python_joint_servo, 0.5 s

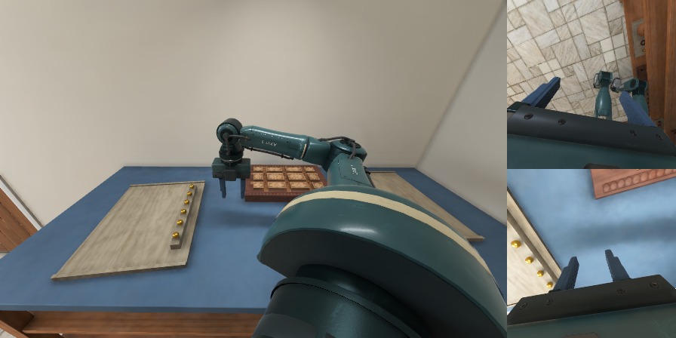R joints 54 82 -45 108 -91 99 82, 383 -427 116, 0 3 -100, -85 -53 -1, 50. L joints 89 77 -74 137 100 -100 61, 300 280 148, 1 1 -100, 0 -100 -1, 110. Torso joints 301. Base. Head -57 30. Camera 78 -76 474, 47 -73 -50, -84 -54 0
right.servo_j([0.934, 1.430, -0.784, 1.883, -1.580, 1.731, 1.432])
right.gripper.move(0.050)
left.servo_j([1.551, 1.345, -1.296, 2.395, 1.746, -1.748, 1.065])
left.gripper.move(0.110)
torso.move(0.301)
base.move(0.000, 0.000, 0.000)
head.move(-0.999, 0.521)

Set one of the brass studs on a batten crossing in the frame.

right.servo_j([1.084, 1.420, -0.922, 1.925, -1.572, 1.757, 1.476])
left.servo_j([1.555, 1.344, -1.292, 2.394, 1.753, -1.753, 1.065])
torso.move(0.299)
head.move(-0.996, 0.520)
